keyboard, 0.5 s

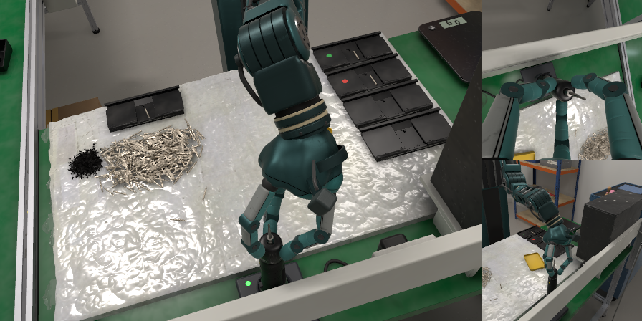R -8 521 264, -33 84 -44, -88 -10 47, 28, tips 0 -17 152, 21 12 152, -22 12 152. Camera 727, -8 79 61, 100 10 0

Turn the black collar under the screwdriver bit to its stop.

> a2 w1 q21 x15
